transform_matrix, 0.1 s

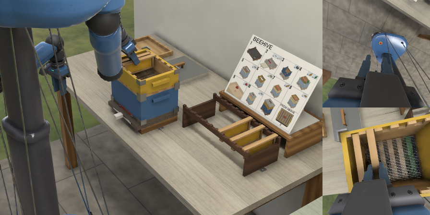R 569 116 280, 46 -12 -88, -26 -97 0, 19. L 215 227 238, 1 1 -100, 0 -100 -1, 32. Base. Camera -948 -1329 1381, 64 54 -54, 65 -76 1
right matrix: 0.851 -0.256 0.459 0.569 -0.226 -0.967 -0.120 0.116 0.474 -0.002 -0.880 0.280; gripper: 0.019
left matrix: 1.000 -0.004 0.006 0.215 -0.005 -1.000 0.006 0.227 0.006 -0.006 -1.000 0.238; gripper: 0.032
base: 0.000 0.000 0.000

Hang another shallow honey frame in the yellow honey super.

right matrix: 0.851 -0.254 0.460 0.570 -0.226 -0.967 -0.117 0.116 0.475 -0.004 -0.880 0.270; gripper: 0.000
left matrix: 1.000 -0.005 0.005 0.215 -0.005 -1.000 0.005 0.227 0.005 -0.005 -1.000 0.238
